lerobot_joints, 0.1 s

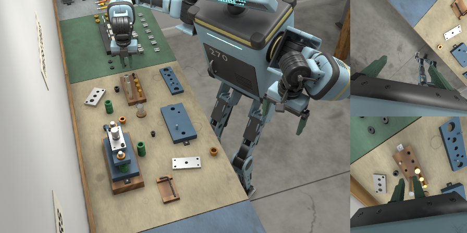R joints 124 82 -98 129 -86 93 3, 353 -372 1020, 1 -1 -100, -71 71 -1, 22. L joints 146 72 -93 109 112 -115 42, 376 398 1204, 0 0 -100, 0 -100 0, 110. Torso joints 458. Base. Camera 1163 718 2060, -49 -49 -72, -68 74 -4
{"right_j1.pos": 123.6, "right_j2.pos": 81.6, "right_j3.pos": -97.8, "right_j4.pos": 129.3, "right_j5.pos": -85.5, "right_j6.pos": 93.0, "right_j7.pos": 2.8, "right_grip.pos": 20, "left_j1.pos": 145.5, "left_j2.pos": 71.9, "left_j3.pos": -92.5, "left_j4.pos": 108.8, "left_j5.pos": 112.1, "left_j6.pos": -115.3, "left_j7.pos": 41.8, "left_grip.pos": 100, "t1.pos": 457.8, "forward.pos": 0.0, "left.pos": 0.0, "turn_left.pos": 0.0}

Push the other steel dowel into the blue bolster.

{"right_j1.pos": 119.1, "right_j2.pos": 86.9, "right_j3.pos": -99.8, "right_j4.pos": 127.8, "right_j5.pos": -90.7, "right_j6.pos": 89.0, "right_j7.pos": -4.0, "right_grip.pos": 20, "left_j1.pos": 145.5, "left_j2.pos": 71.9, "left_j3.pos": -92.6, "left_j4.pos": 108.7, "left_j5.pos": 111.9, "left_j6.pos": -115.3, "left_j7.pos": 41.6, "left_grip.pos": 100, "t1.pos": 457.7, "forward.pos": -0.1, "left.pos": -0.1, "turn_left.pos": 0.0}
